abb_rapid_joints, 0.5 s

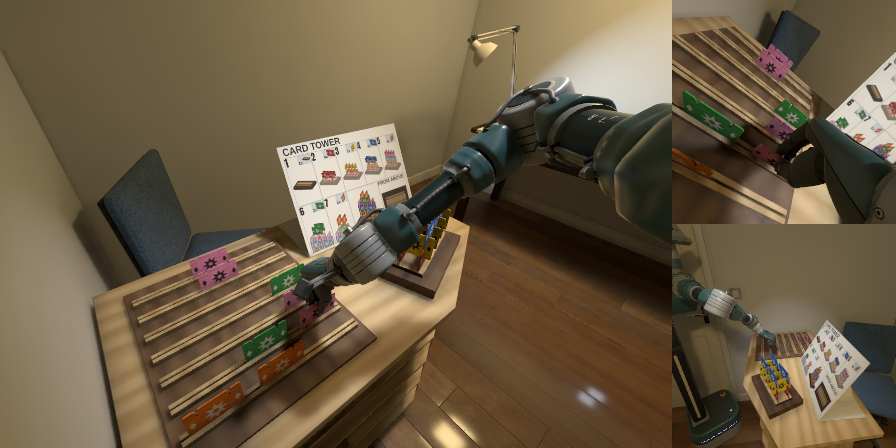R joints 64 80 -103 119 22 -58 99, 427 -353 58, -1 1 -100, 87 -50 -2, 0, tips 15 41 124, 24 53 125, 6 54 125, -10 40 64, -21 39 58. Torso joints 764. Base. Camera 253 30 544, 29 -78 -56, -93 -36 2
MoveAbsJ [64.1,79.6,-102.9,118.8,22.2,-58.4,99.0], vmax, fine, tool0;
g_MoveTo 0.0;
Set_thumb [14.8,40.7,123.9];
Set_index [23.8,53.3,125.5];
Set_middle [6.2,53.6,124.8];
Set_ring [-9.8,40.4,63.6];
Set_little [-21.3,38.9,57.7];
Set_torso [763.9];
Set_base [0.0,0.0,0.0];

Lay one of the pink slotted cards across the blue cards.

MoveAbsJ [66.4,82.4,-100.7,122.0,26.4,-60.6,95.2], vmax, fine, tool0;
Set_thumb [15.9,52.5,120.0];
Set_index [22.1,46.0,122.9];
Set_middle [5.9,49.5,122.9];
Set_ring [-9.7,40.4,58.9];
Set_little [-20.7,39.7,53.4];
